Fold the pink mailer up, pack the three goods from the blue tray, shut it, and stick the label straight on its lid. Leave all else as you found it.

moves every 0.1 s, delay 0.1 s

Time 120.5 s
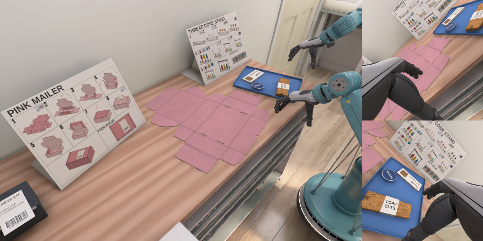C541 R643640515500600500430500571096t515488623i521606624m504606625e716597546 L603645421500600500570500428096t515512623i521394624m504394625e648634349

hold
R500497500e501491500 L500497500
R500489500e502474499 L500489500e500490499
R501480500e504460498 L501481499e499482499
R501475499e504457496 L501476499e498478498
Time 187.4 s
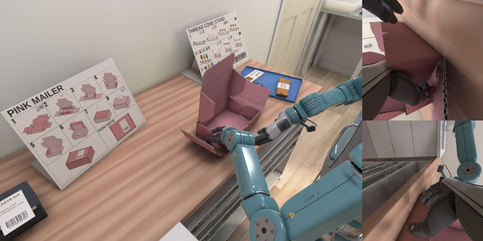C541 R571663415449575542435498424052t515513624i521580625m504581625e669636453 L527670417431561539444490418000t514461624i521449625m504449625e552636309

R522488534486497488500
R524488536486498488500
R526489539486498490500
R528491541488498494500
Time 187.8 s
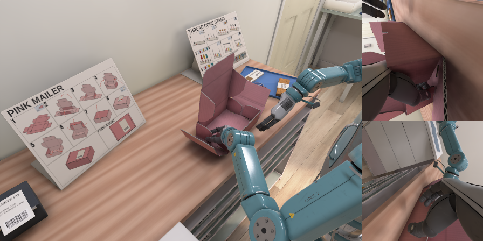C541 R584658430464591522437494422052t515513624i521580625m504581625e681618471 L527670417431561539444490418000t514461624i521449625m504449625e552636309

R529492542489498499500
R531495541491499504500
R531498541494500509500
R532501541496501512500
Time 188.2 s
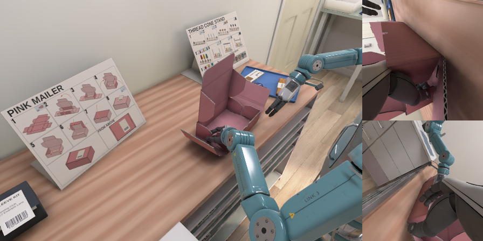C541 R596656448462592508439482423052t515513624i521580625m504581625e699605474 L527670417431561539444490418000t514461624i521449625m504449625e552636309

R530501543497502514500 Lt506472487
R521501546497502514500
R510500547498501513500
R492500545499500509500
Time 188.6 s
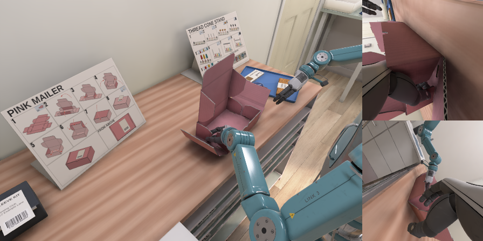C541 R606656465447585505442468425052t515513624i521580625m504581625e710600471 L527670417431561539444490418000t514461624i521449625m504449625e552636309

R477500541499500505500
R468500535
R467500529e462513508
R472500522501500500500e466507507
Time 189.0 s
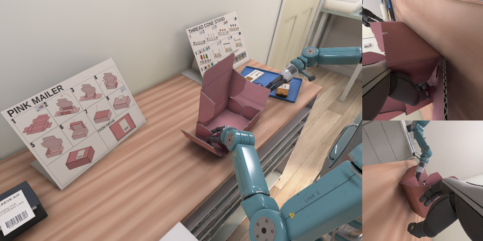C541 R596655484439579503445461426052t515513624i521580625m504581625e696610472 L527670417431561539444490418000t514461624i521449625m504449625e552636309

R479500517e474505505
R488501509
hold
R500500501
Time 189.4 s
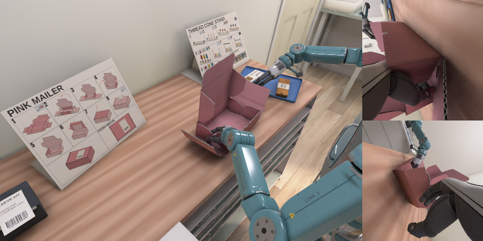C541 R589655489439579503445461426052t515513624i521580625m504581625e689612473 L527670417431561539444490418000t514461624i521449625m504449625e552636309

hold
R498499498
R487494486500499500500
R476489473500498500500
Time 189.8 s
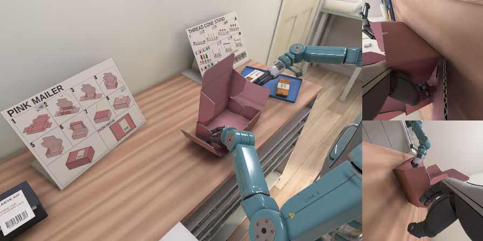C541 R589655489439579504445461426052t515513624i521580625m504581625e689612473 L527670417431561539444490418000t514461624i521449625m504449625e552636309

R471487468500497500500
R471487468500496500500e483499503
R474489472500495500500e481498503
R476493474500495500500e480501501
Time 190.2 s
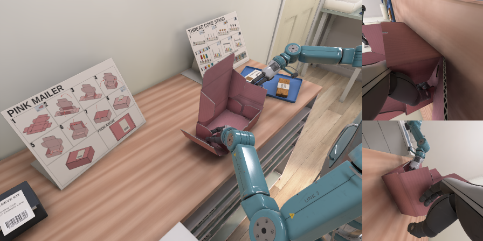C541 R578650477439579501448462424052t515513624i521580625m504580625e684612474 L527670417431561539444490418000t514461624i521449625m504449625e552636309

R477498476499495500500e479504499
R477502477500495500500e477506498
R478507477500494500500e477507496
R479513474500493500500i501505501e477509494
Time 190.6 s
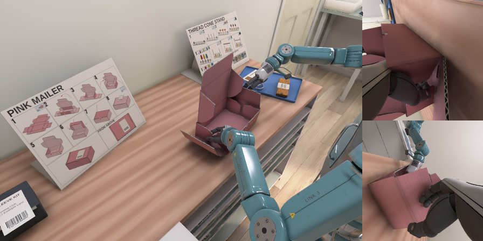C541 R568648468439579497453461421047t515513624i520576625m503575624e675613474 L527670417431561539444489418000t514461624i521449625m504449625e552636309

R484519475i502509501m501512502
R488522479i502512501m501516503
R492521487i502513501m502513502
R496519494i502515501m501501500
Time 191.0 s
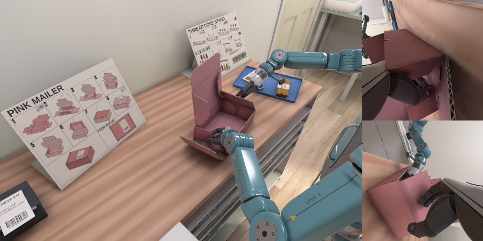C541 R562652460438578493458460418049t515513624i520572624m504583625e668617471 L526670416432560541443491419000t515461624i521447625m504451624e551636307

R495518495i503516502m500497500
R494514495i503515502
R496506500m500498500 L502509502
Ri502501500m500499500
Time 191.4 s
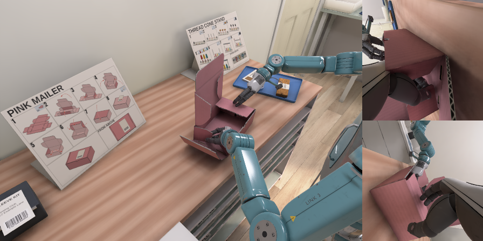C541 R560656458439579493459460418057t515513624i521589626m504581626e666618470 L526670416431559542443491419000t515461624i521447625m504451624e551636307

Ri502498500
Ri501496500
R499505501501500498500t500503501i500501500m500497500
R490510499505498495500t500505501i499494500m500495500
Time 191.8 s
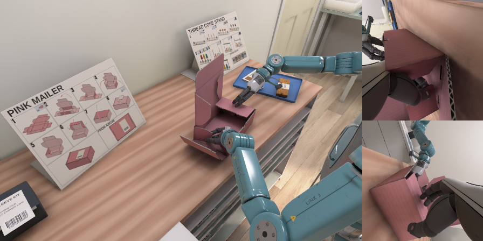C541 R560656458439579493459461418057t515513624i522589626m504581626e666618470 L526670416431559542443491419000t515461624i521447625m504451624e551636307

R482514497510496492500i499489500m500495500
R486516497512500491500t500504500m500495500
R497517499512505491500t500504500i500503500m499500500
R502516500512508491500i500506500m500501500
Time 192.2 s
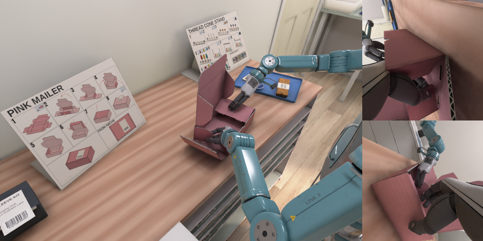C541 R555661457448585503456477413044t516518625i521580625m504575626e658615471 L527670416431560541443491418000t515461624i521447625m504451624e552636308

R501516500512508491500t500499500i500499500m500499500e496486507
R501515500511508492500t500505499i500490499m501495499
R501514500510507493500
R500513500509506494500t500505499m500496500
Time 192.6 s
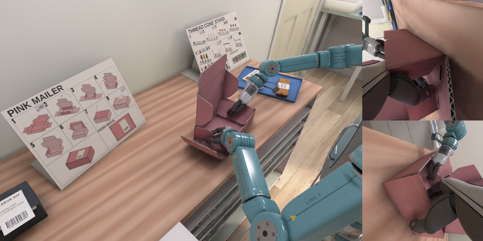C541 R557667457459588524445497417040t516522624i521579625m504574625e656610473 L527670417431560541443491418000t515461624i521447625m504451624e552636308

R499511499507504495500t500504499i500496500m500496500
R499506500504503497500 L501509501499499501500
R500503501502501498500t500503500i500497500m500497500
Rt500503500i500497500m500497500
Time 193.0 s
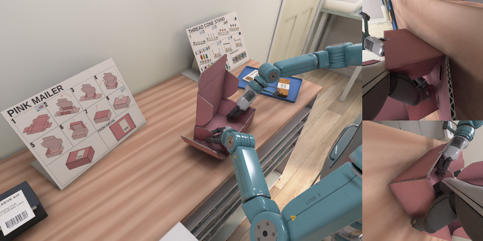C541 R557670457466588534440507420031t516526623i521574625m504570625e654610472 L527670417431560541443491418000t515461624i521447625m504451624e552636308

Rt500504500i500497500m500497500
Rt500505499i500496500m500496500
Rt500503500i500498500
Rt500504499i500497499
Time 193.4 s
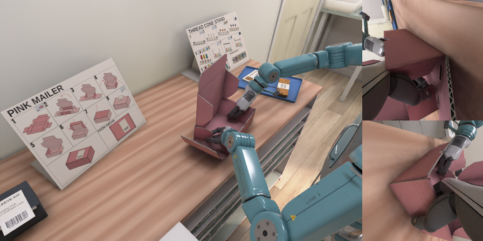C541 R557670457466588534441508420027t516528624i521571625m504568625e654610472 L527670417431560541443491418000t515461624i521447625m504451624e552636308

R500502502t501509498i500495499m500495499
R500503502t501510497i500494499
R500503503499500500500t501512497i500493499m500494498
R501503504498499501500t501512497i500493499m501493498
R502503505497498502500t501513497i500492499
